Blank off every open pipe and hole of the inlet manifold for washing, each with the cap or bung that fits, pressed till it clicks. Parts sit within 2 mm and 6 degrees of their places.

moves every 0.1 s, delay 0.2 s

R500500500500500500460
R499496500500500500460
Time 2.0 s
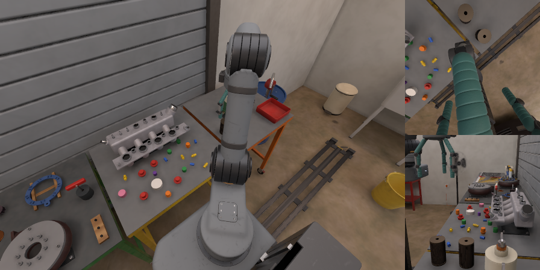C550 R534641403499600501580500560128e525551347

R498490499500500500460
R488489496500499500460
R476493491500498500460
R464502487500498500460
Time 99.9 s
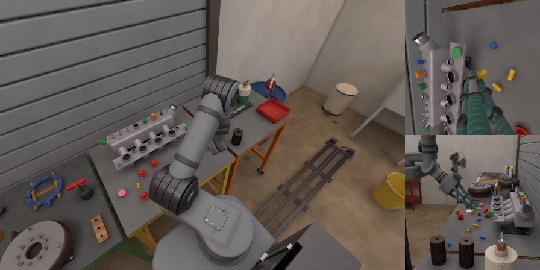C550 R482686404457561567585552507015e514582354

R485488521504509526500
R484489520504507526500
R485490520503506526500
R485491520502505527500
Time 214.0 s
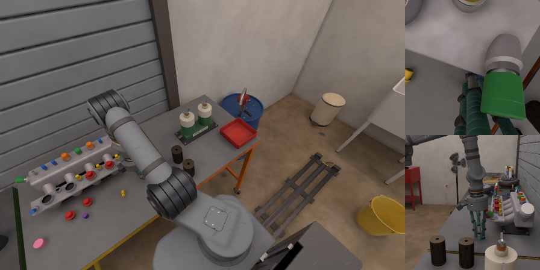C550 R421716364498600508478492597020e435587344

R500499500
R500493500
R500486499
R501479494501503503500
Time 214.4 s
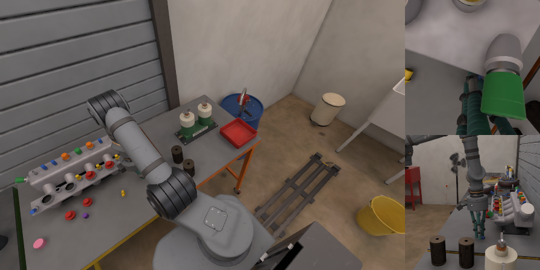C550 R421716364498600508478492597017e435585344

R501474488502508506500
R498475482503513508500
R494479478504517510500
R488481475503519513500
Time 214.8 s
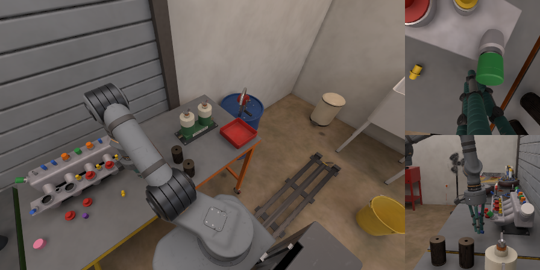C550 R421706360492599511486488598017e439576336

R482480475503520514500
R476480479502521515500
R472481480500521516500
R468481481499520517500
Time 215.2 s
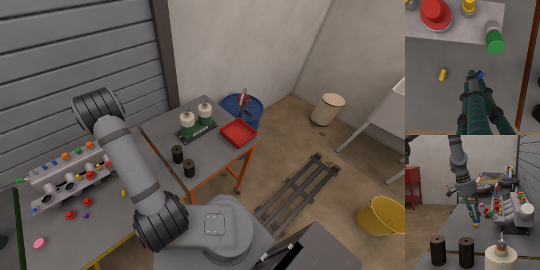C550 R414697350478595521518483597016e441570319

R465482483499519517500
R463482485498518518500
R462482487497518519500
R460483489496517519500
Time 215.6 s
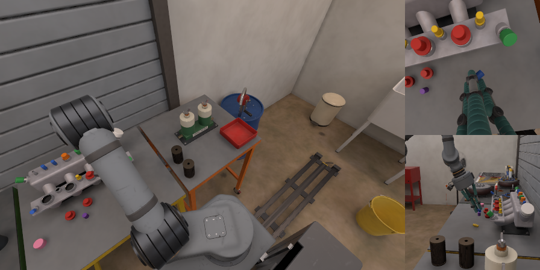C550 R400689342462588530550493586016e439567308

R459483491496517519500
R459483492495516520500
R458484493494515520500e491511481
R458485495493515520500
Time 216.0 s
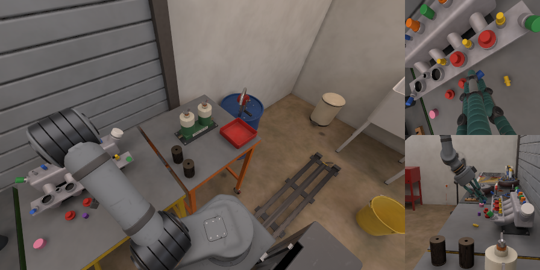C550 R382681338447576537570515570016e434568299

R458484497493514521500
R457485499492513521500
R457486500492512521500
R457487501491511522500
